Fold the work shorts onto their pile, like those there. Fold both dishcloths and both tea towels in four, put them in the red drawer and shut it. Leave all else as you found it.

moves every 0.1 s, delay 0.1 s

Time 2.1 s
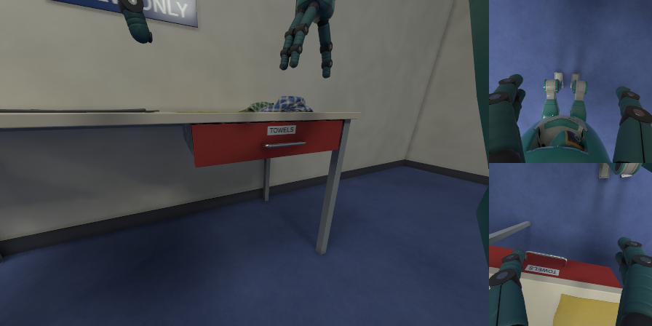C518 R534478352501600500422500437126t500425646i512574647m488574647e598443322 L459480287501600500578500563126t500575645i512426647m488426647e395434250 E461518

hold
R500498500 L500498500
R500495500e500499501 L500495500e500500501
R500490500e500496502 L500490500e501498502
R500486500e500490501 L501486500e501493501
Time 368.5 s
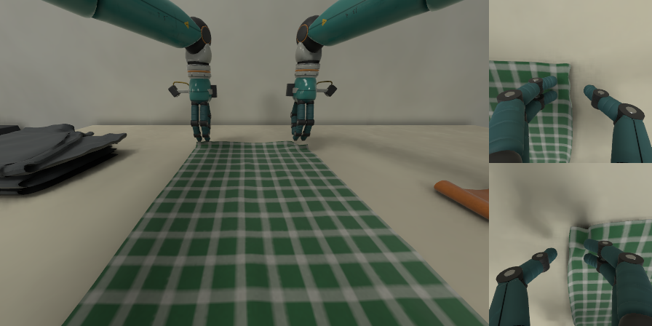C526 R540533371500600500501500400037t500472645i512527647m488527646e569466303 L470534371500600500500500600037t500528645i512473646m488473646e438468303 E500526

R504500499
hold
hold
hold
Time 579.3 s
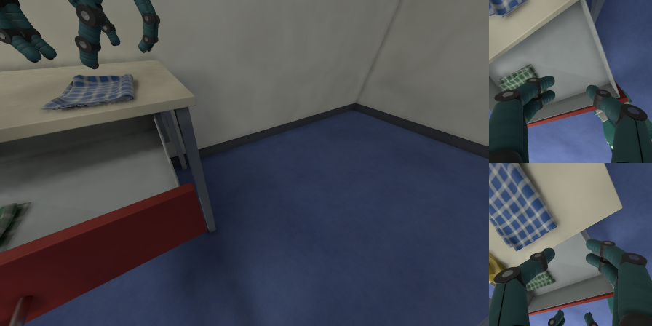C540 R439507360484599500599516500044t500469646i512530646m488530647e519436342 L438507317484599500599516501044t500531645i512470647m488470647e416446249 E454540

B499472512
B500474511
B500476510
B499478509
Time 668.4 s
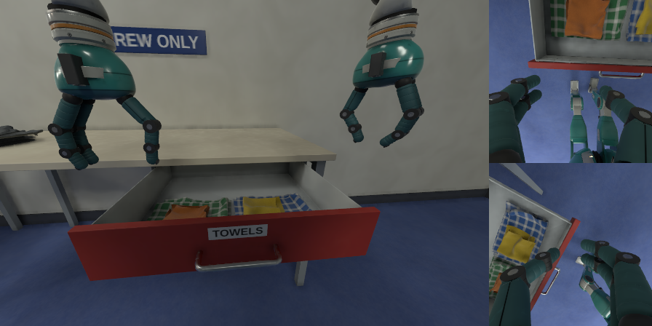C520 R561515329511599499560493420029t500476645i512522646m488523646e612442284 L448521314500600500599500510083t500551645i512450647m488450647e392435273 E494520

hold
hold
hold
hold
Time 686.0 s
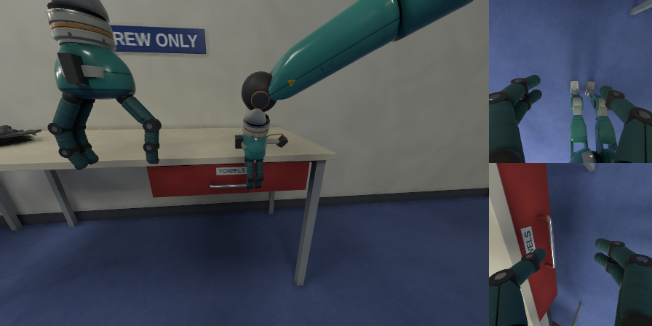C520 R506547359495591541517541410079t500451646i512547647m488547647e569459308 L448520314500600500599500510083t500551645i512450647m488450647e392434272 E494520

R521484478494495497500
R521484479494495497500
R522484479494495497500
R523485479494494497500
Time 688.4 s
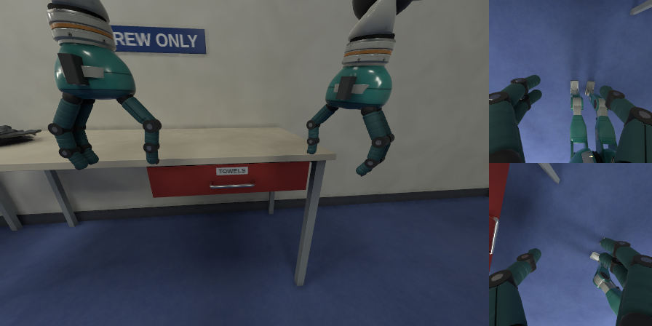C520 R544524326498599510560509420084t500449646i512550647m488550647e607441288 L448520314500600500599500510083t500551645i512450647m488450647e392435272 E494520

done
